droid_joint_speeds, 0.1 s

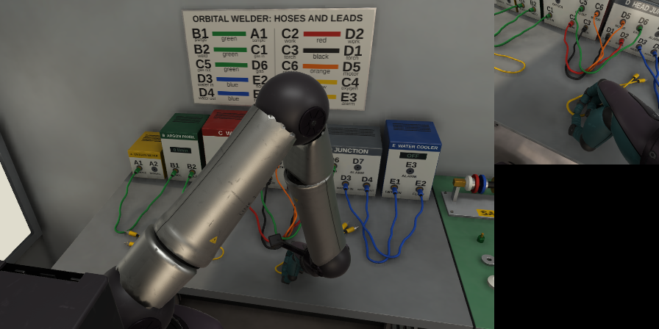R joints 50 49 2 115 82 42 -119, 411 -165 20, -2 41 -91, 100 5 0, 0, tips 18 38 106, 19 52 107, 7 43 67, -9 40 59, -21 40 54. Torso joints 691. Base. Camera -269 -260 761, 83 21 -53, 21 -98 -5

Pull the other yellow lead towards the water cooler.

[0.00, -0.07, -0.01, 0.02, -0.06, 0.02, 0.08, 1.00, 0.000, 0.000, 0.000, 0.000, 0.000, 0.000, 0.000, 0.010, -0.004, 0.000, 0.000, 0.000, -0.004, 0.011, -0.010, 0.000, 0.000, 0.000, 0.00]
